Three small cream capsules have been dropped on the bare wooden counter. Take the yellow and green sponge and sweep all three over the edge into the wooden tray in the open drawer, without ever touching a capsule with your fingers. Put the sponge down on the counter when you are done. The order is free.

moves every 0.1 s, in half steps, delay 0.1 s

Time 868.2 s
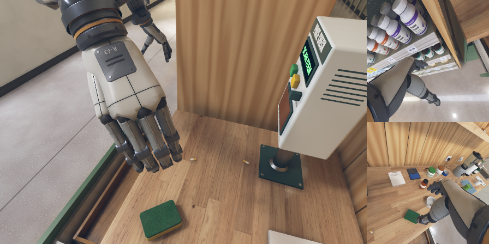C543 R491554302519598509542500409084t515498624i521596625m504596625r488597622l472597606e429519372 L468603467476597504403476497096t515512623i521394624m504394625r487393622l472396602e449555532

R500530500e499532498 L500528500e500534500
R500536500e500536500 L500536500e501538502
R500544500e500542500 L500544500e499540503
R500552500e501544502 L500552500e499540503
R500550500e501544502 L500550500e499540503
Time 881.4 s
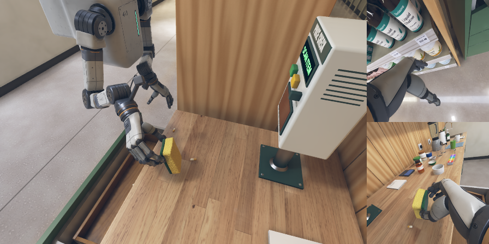C543 R491612341578559481481494402048t514514624i521579626m504576625r487571622l472573609e417623412 L468672467476597504403476496096t515512623i521394624m504394625r487393622l472396602e449624532

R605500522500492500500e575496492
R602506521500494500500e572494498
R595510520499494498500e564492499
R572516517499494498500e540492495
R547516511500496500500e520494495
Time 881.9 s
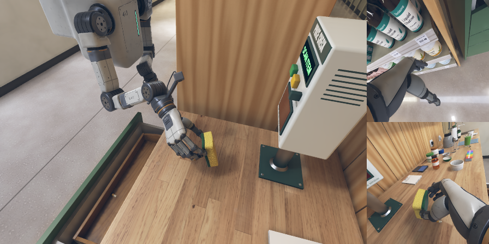C543 R518613346579559486487494401048t514514624i521579626m504576625r487571622l473573609e434621411 L468672467476597504403476496096t515512623i521394624m504394625r487393622l472396602e449625532

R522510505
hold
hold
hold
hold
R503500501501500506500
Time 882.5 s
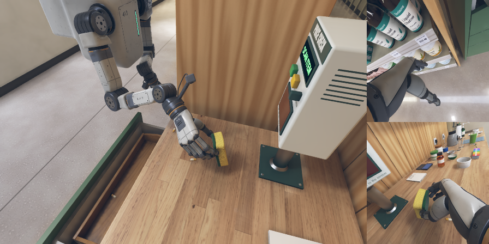C543 R523615347579559487488494401048t514514624i521579626m504576625r487571622l473573609e435620410 L468672467476597504403476496096t515512623i521394624m504394625r487393622l472396602e449624532

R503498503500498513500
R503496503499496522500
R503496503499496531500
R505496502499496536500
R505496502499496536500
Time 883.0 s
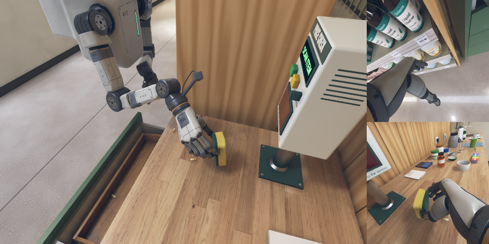C543 R523615348567574488492492401048t514514624i521579626m504576625r487571622l473573609e441617405 L468672467476597504403476496096t515512623i521394624m504394625r487393622l472396602e449624532

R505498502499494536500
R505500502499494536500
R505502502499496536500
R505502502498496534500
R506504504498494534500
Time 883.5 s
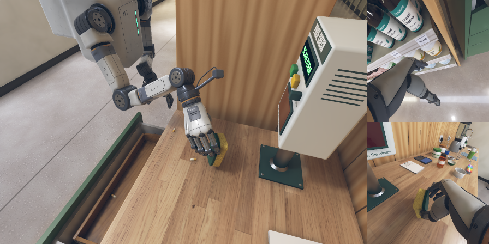C543 R524616349542590490499490401048t514514624i521579626m504576625r487571622l473573609e449611401 L468672467476597504403476496096t515512623i521394624m504394625r487393622l472396602e449624532

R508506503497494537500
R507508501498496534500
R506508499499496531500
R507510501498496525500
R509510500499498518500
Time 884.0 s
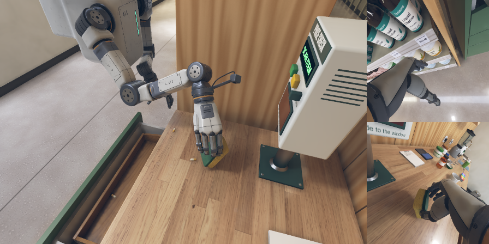C543 R524618349512599490506489401048t514514624i521579626m504576625r487571622l473573609e458603398 L468672467476597504403476496096t515512623i521394624m504394625r487393622l472396602e449624532

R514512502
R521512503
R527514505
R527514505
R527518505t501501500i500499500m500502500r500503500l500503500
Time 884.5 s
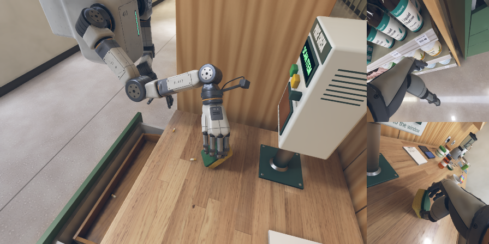C543 R529622350504599490508490401048t514514624i521579626m504576625r487571622l473573609e464599400 L468672467476597504403476496096t515512623i521394624m504394625r487393622l472396602e449624532

R523520502t501498500i500502499m500505500r500509500l500509500
R521522503500498500500t501491500i500509499m500511500r500513500l500516500
R520522504t500496500i500504499m500507500l500508500
R517522503t500489500i500510500m500514500r500513499l501509498
R512522503t500496500i499505500m500509500r500507499l500503499
